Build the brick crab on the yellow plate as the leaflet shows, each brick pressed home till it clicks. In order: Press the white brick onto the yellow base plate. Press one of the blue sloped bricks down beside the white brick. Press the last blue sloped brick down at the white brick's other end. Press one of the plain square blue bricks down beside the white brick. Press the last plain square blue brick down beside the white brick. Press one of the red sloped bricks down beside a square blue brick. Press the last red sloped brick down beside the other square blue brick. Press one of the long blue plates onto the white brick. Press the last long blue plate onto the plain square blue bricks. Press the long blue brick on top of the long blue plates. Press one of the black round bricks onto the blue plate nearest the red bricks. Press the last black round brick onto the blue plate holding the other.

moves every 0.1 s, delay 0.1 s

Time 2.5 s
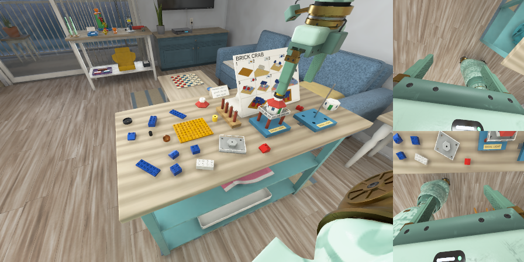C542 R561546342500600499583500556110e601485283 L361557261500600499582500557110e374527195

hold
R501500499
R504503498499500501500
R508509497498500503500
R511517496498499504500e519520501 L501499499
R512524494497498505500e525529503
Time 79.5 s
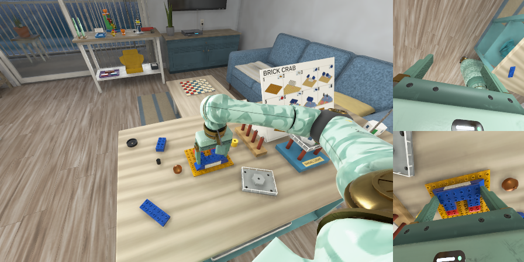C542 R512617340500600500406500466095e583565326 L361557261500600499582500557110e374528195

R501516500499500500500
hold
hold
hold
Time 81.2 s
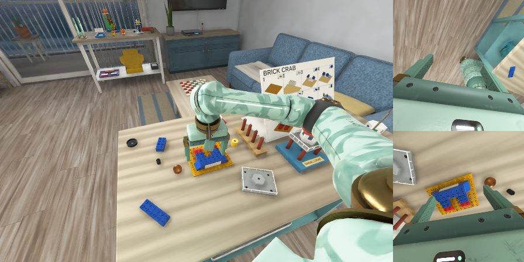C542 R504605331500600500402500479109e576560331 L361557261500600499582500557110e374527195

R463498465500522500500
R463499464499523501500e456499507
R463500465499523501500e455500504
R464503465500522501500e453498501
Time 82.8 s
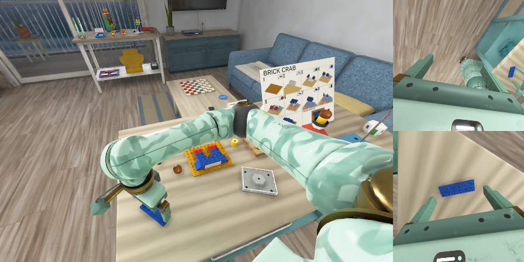C542 R467615295500600500415500553109e530563331 L361557261500600499582500557110e374527195

R503520499500501500500
R501516500
R500510500
R500505499500500500460
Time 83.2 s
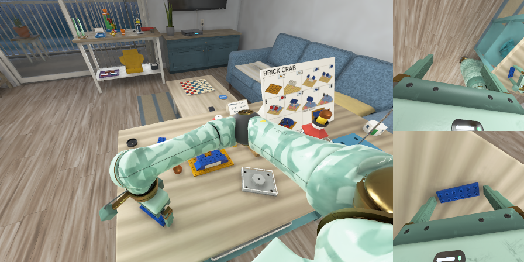C542 R468623295500600500416500554109e532568329 L361557261500600499582500557110e374527195

R500503500500500500460
R501502500500500500460
R501502500500500500490
R501502500500500500490
R501502500500500500490
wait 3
R501488501500503500500
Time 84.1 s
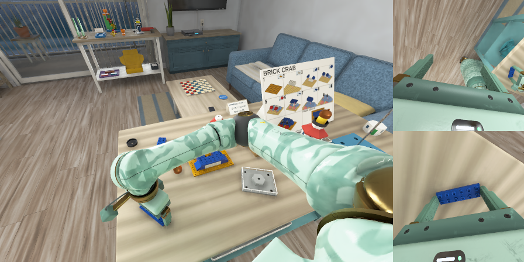C542 R468624295500600500416500554095e532569329 L361557261500600499582500557110e374528195

R503475503500508500500
R511469512500518500500
R520470522500529500500e524474513
R524478529499535500500
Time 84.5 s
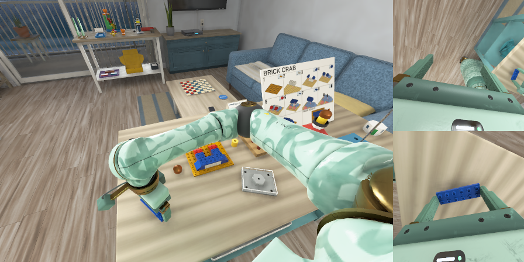C542 R470615298500600500425499566095e534562332 L361557261500600499582500557110e374527195

R526486532499537500500
R526492531500539500500
R525495530500540500500
R525497530500540500500
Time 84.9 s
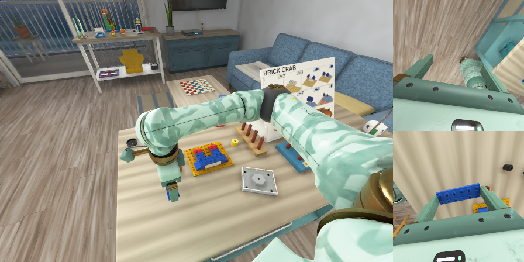C542 R481608311499600500472500596095e549553336 L361557261500600499582500557110e374527195

R524498529500539500500
R525499530500539500500
R525499530500539500500
R525500530500539500500
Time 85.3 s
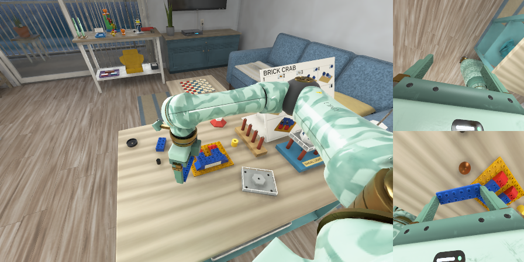C542 R491607325499600500532500595095e563548336 L361557261500600499582500557110e374527195

R526501531500539500500
R527503533500537500500
R528505533500534500500
R522510526500526500500
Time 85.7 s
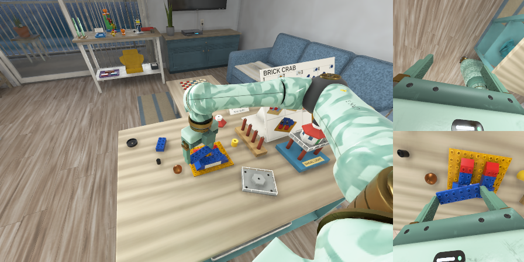C542 R503608339500600500580500559095e575546333 L361557261500600499582500557110e374527195

R514514517501517500500
R507509508501508500500
hold
R500499500500500500500
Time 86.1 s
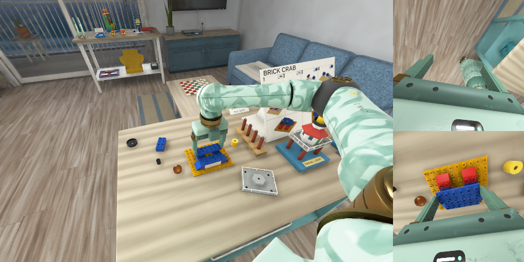C542 R510613347500600500594500534095e580547331 L361557261500600499582500557110e374527195

hold
R500500499
R500504498499500500500
R501508498
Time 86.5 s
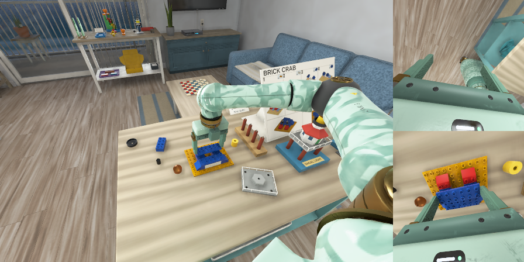C542 R510613348500600500594500534095e580547331 L361557261500600499582500557110e374527195

R500507499
R500504499
R501502499
R501502499
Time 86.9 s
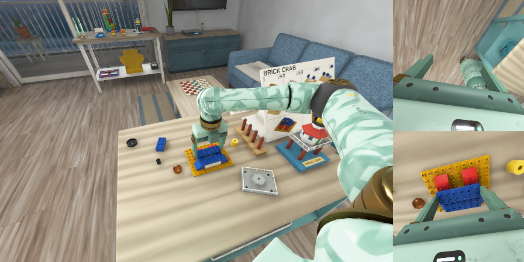C542 R509616347500600499594500534095e579548331 L361557261500600499582500557110e374527195

R501502498
R500503498
R500510499
R500515499
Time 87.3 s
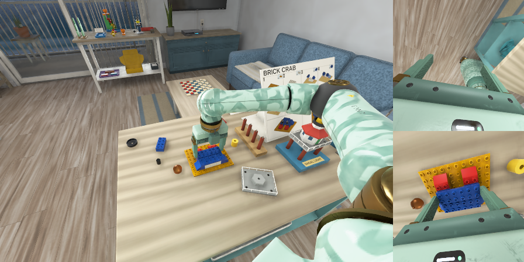C542 R510617347500600499594500534095e579549331 L361557261500600499582500557110e374527195

R501515499499500500500
hold
hold
hold
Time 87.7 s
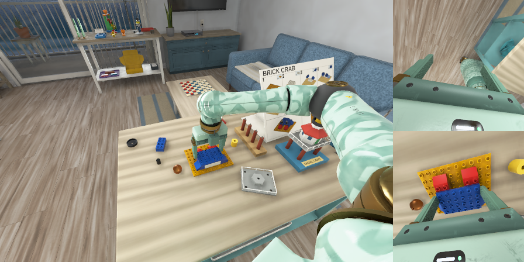C542 R510618347500600500594500534095e579550332 L361557261500600499582500557110e374528196

R501506499
R501501499499500500514
R500499499
R500498499
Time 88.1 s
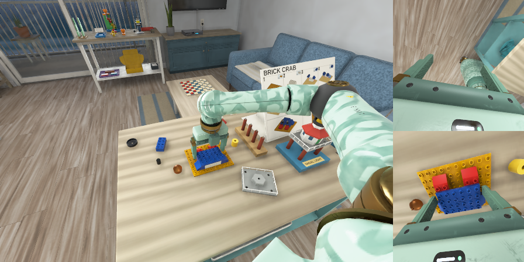C542 R510618346500600499594500534109e580549331 L361557261500600499582500557110e374527195

R500497499
R500495500
R500488500
R498480500500500500460
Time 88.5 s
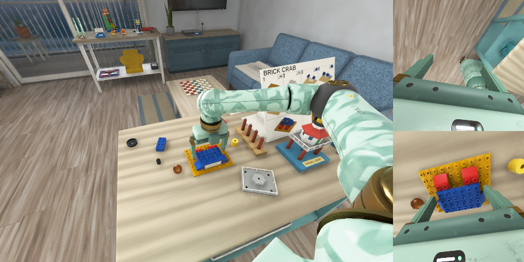C542 R510616347500600499594500534109e579549331 L361557261500600499582500557110e374527195

R487473503500502500460
R473472507500505500466
R461480512500507500500
R454490514500508500500
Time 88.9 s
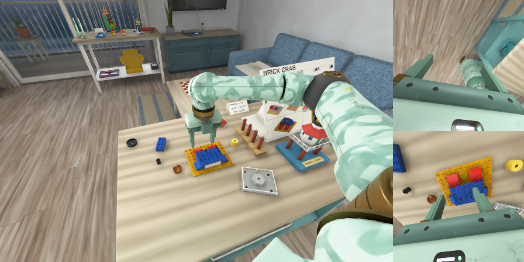C542 R501605349500600499596500529054e574545334 L361557261500600499582500557110e374527195

R452496514501509500500
R450499514501510500500
R450502514501510500500
R451505515501510501500
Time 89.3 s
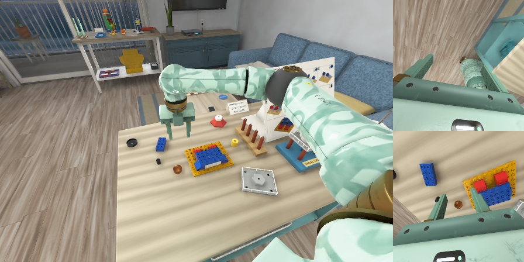C542 R480604355501600499599499515054e552543337 L361557261500600499582500557110e374527195

R454512514501509501500
R459519512501507501500
R474522508501505501500
R490521504
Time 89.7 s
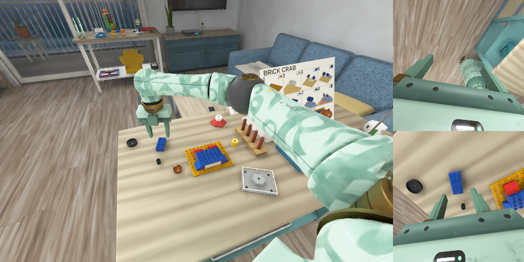C542 R461610361500600499600500503054e529546334 L361557261500600499582500557110e374527195

R499513501
R501505500
hold
hold
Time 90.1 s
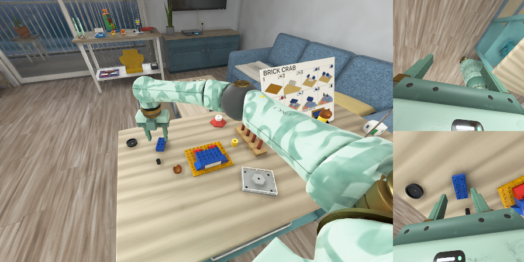C542 R459614361500600500600500502054e525550332 L361557261500600499582500557110e374527195

R504507501500503500500
R506514503500504500500
R505517502
R502516500501501500460
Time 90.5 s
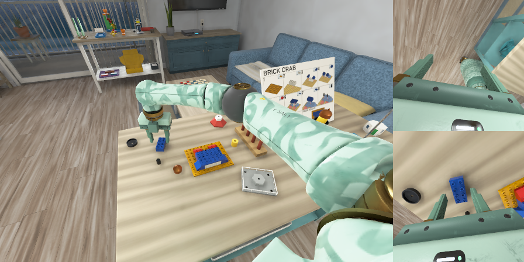C542 R461619362500600500600500498054e526551332 L361557261500600499582500557110e374527195

R500511500501501500460
R500505500500500500466
hold
hold
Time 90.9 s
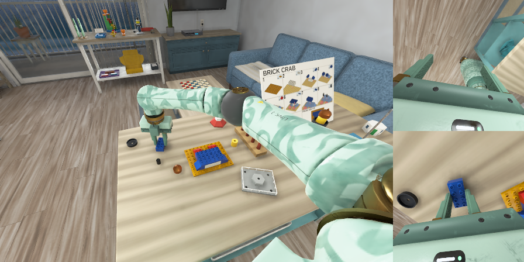C542 R461622363500600500600500498030e525554332 L361557261500600499582500557110e374528196

R501492499500497500500
R503479498500492500500
R512467495500482500500
R523465491500471500500
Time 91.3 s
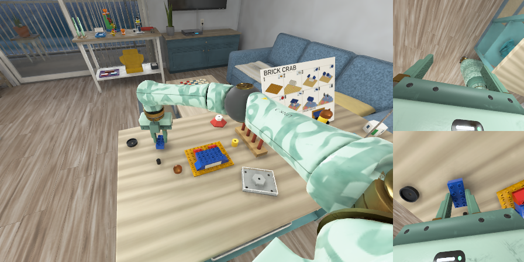C542 R462616362500600501600500507030e528552332 L361557261500600499582500557110e374527195

R530473488499464499500
R534483486499461499500
R536491485499460499500
R537495485499459499500
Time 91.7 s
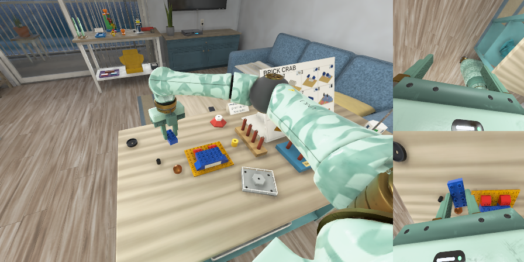C542 R475605357499600501581500558030e543547336 L361557261501600499582500557110e374527195

R536497486500459499500
R535499486500460499500
R536501485499460499500
R537501485499460499500
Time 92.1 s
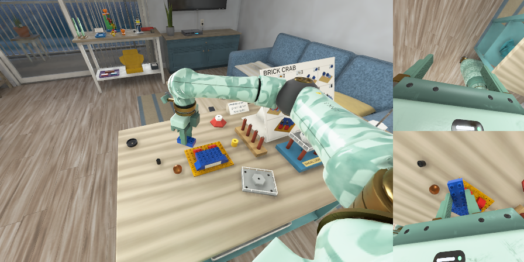C542 R491605351499600500532500595030e560549336 L361557261500600499582500557110e374527195

R540503484500461499500
R540506484500463499500
R530511488499473499500
R519514492499483499500
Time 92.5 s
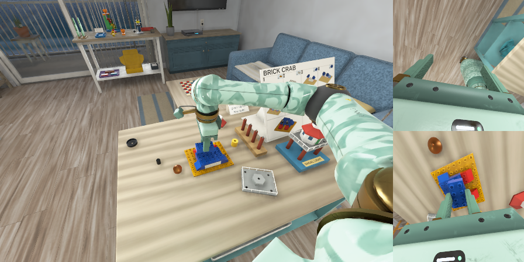C542 R507607344500600500477500597030e577551332 L361557261500600499582500557110e374527195

R509510496500491500500
R503503498500497500500
hold
hold
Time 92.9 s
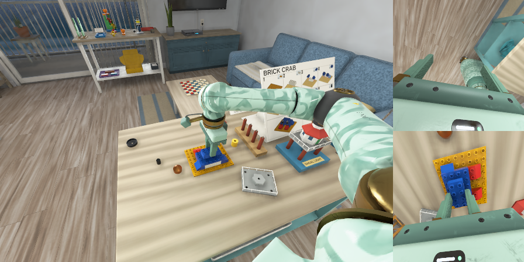C542 R511610343500600500466500594030e582553330 L361557261500600499582500557110e374527195

R501502501
R501505501
R501505501
R500504500
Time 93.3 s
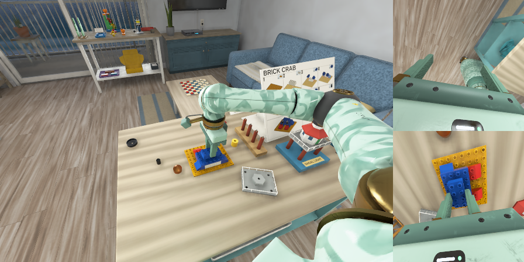C542 R511611343500600499466501594030e582554329 L361557261500600499582500557110e374527195

R500502499
R500503499
R501509500
R501514500
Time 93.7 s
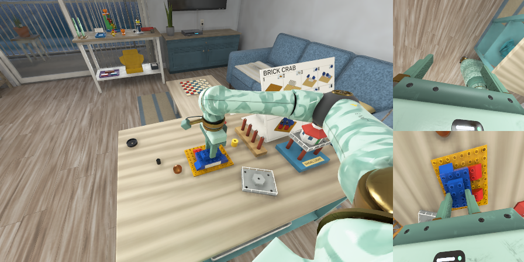C542 R511613343500600500466500594030e582554330 L361557261500600499582500557110e374528195

R501514500
hold
hold
hold
R501506500
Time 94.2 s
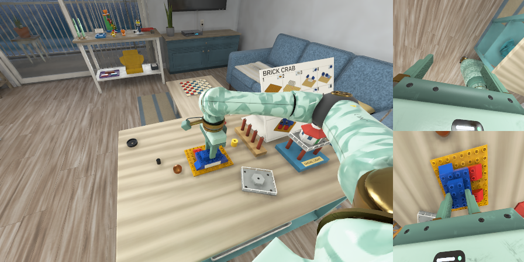C542 R511614344500600500466500594030e582555330 L361557261500600499582500557110e374528196

R501501500499500500514
R500499500
R500498499
R500497499
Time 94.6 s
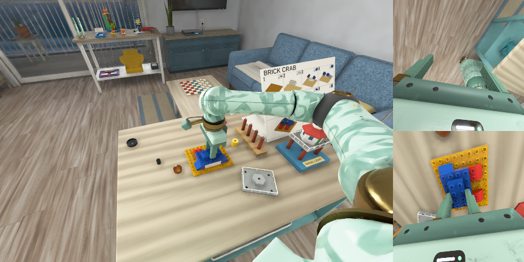C542 R511613343500600499466501594030e582554329 L361557261500600499582500557110e374527195

R500494500
R500487500
R498479499500501500494
R486474498500502500500
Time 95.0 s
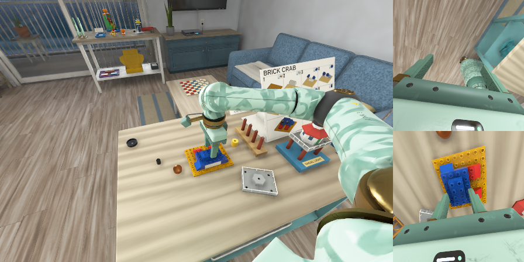C542 R511609343500600499466501594044e582553329 L361557261500600499582500557110e374527195

R471473498500504500500
R458481497500507500500
R450490497500508500500
R447496496500509500500
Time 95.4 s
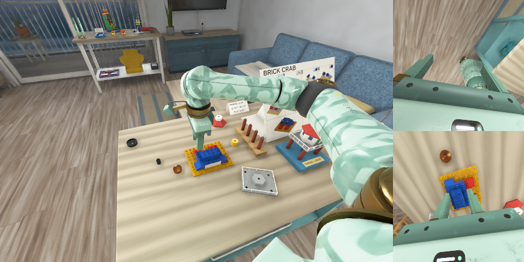C542 R496600342500600499474501597038e571549334 L361557261500600499582500557110e374527195

R448500496501509500500
R448504497501509500500
R450509497501509501500
R455521497501509501500
